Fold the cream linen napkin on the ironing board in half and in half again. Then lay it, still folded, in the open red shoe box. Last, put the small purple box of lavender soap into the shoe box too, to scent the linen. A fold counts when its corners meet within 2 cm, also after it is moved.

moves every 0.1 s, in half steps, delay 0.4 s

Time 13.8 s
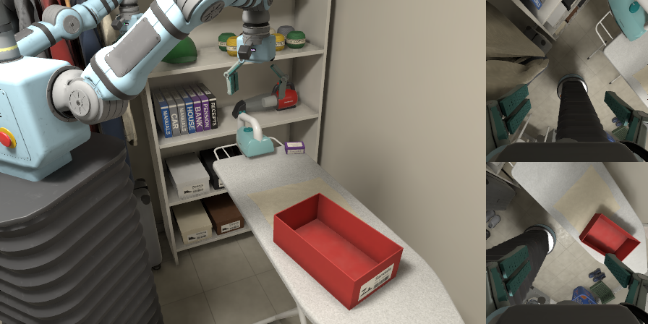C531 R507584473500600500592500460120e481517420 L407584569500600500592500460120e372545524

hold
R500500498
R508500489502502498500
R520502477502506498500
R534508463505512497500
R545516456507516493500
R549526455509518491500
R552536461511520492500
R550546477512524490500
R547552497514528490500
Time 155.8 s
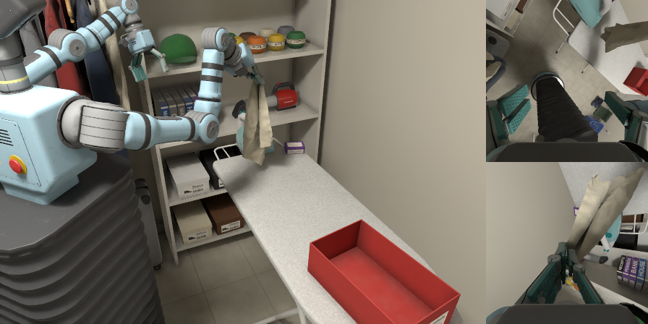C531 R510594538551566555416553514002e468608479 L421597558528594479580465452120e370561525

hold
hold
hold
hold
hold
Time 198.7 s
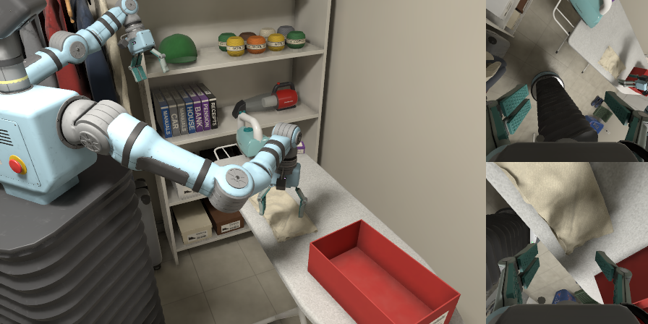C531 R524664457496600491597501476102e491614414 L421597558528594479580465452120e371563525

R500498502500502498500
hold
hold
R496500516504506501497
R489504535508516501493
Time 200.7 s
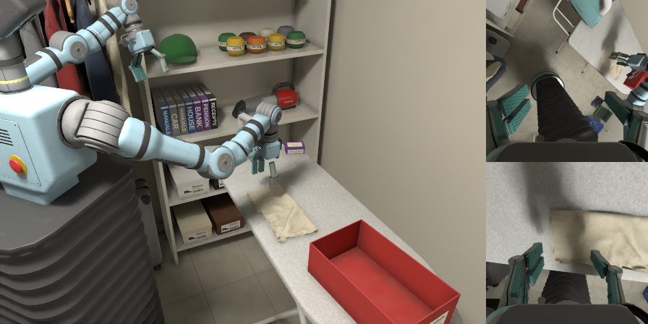C531 R514666504496600505546506411082e478622458 L421597558528594479580465452120e371563525

R500500498500500500500
hold
hold
hold
hold
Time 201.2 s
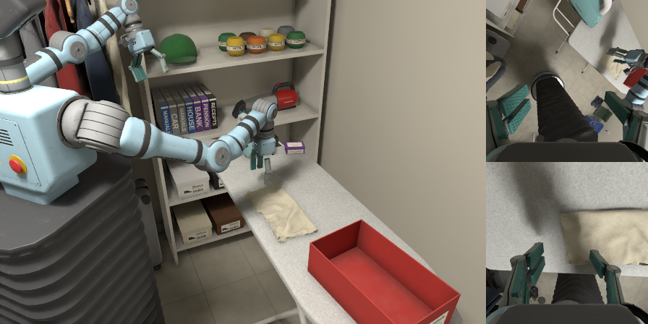C531 R511667511496600506536507407079e476621462 L421597558528594479580465452120e371563525

hold
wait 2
R500508502498498498491
R501516504496496497472
R501526504496494497500
R501530506497492495471
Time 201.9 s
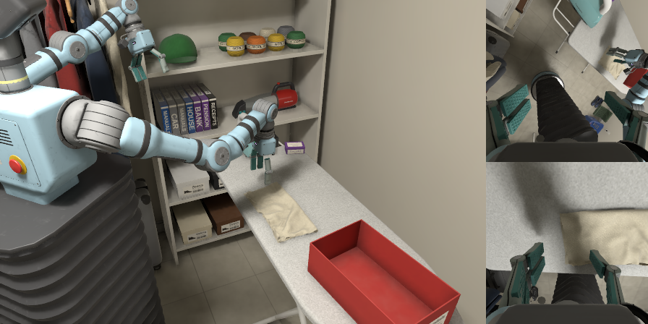C531 R512667511496600506536507407079e476621462 L421597558528594479580465452120e371563525

R501532504495492495500
R501528504495492495490
R499526504
R500522502
R500524500
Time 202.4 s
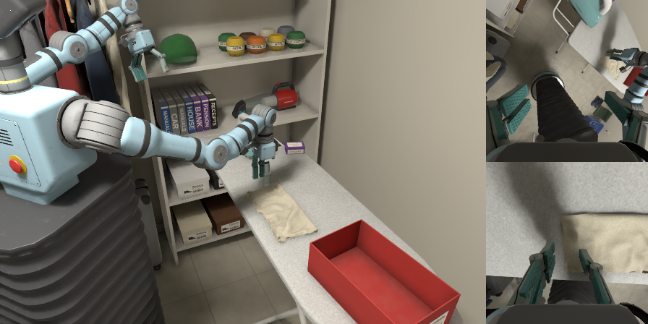C531 R512672512498600503540503408043e475620464 L421597558528594479580465452120e371563525

R500524500498498500500
R502514498494498497500
R503504494493500495491
R503502492493500495500
R505502491494500497484
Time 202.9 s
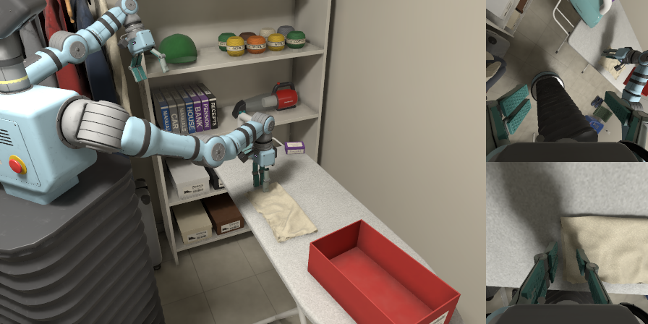C531 R512680512500600500543500410033e473620467 L421597558528594479580465452120e371563525

R508504489
R508504489500502500491
R506504487500502500492
R506504489502500500500
R503504494504500503495
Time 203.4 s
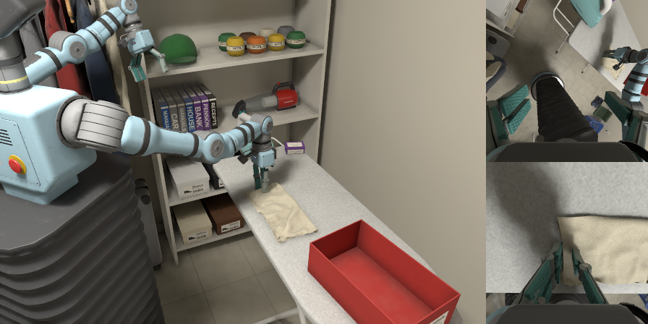C531 R513681511503600494544494410017e472618469 L420597559528593479580465452120e371563525

R501506496506500503500
R500506498
hold
R500504498
R502500498
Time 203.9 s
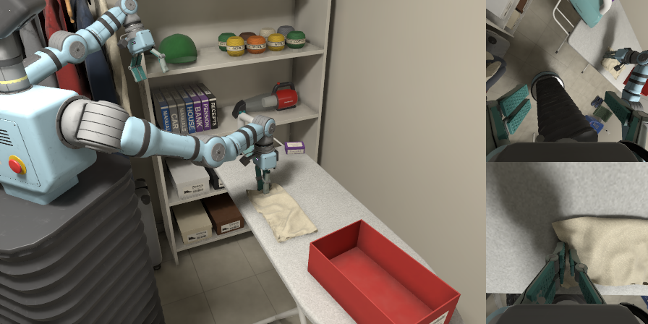C531 R514681509502600497543496410005e473620466 L421597558528593479580465452120e371563525

R506486489502500502500
R507470479
R508458473504500503500
R511454469
R508458473
R505468481
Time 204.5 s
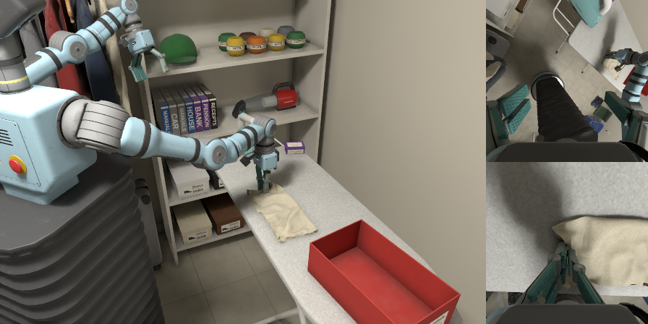C531 R514681509501600498544498410002e474621464 L421597558528593479580465452120e371563525

R503482490
hold
hold
hold
hold
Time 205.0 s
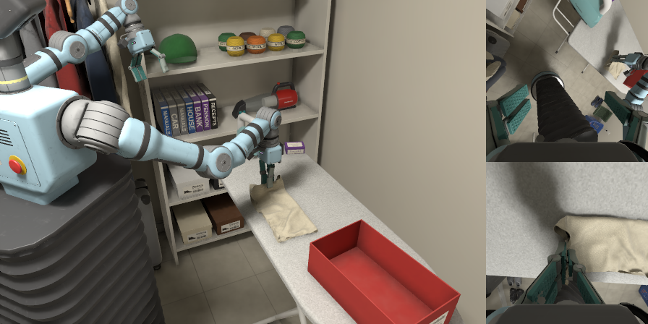C531 R517671502501600500544500410002e478623457 L421597558528594479580465452120e371563525

hold
R507484481508502503500
R516468460515504508500
R523460443521504511500
R526458431525504512500
R528464423528506512500
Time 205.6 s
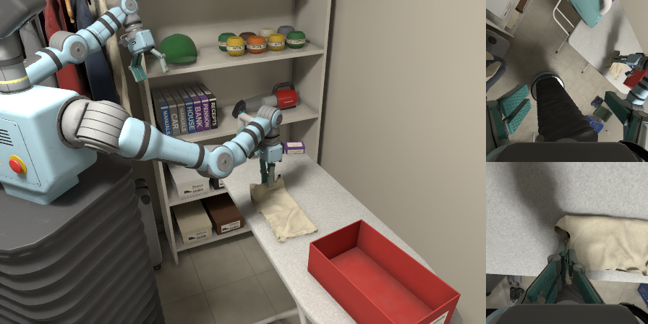C531 R517669501500600500544500410002e478622457 L421597558528594479580465452120e371563525

R528478421528506514500
R528500421526504516500
R527522425524504516500
R526532433522506513500
R523536441521506509500
